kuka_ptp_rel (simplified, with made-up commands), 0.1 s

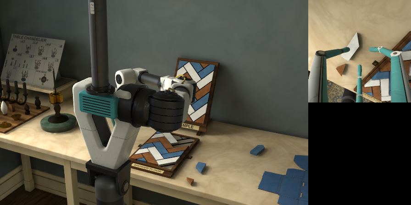R joints 80 -10 -90 56 -99 85 -31, 500 238 44, -2 2 -100, 12 -99 -2, 73, tips 0 -43 199, 37 22 199, -37 22 199. Torso joints 392. Base. Camera -945 -665 916, 82 42 -38, 46 -89 0

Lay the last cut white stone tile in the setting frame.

PTP_REL {A1 -0.18, A2 -0.71, A3 -0.25, A4 -0.63, A5 -0.27, A6 -0.15, A7 0.96}
GRIP(74.0)
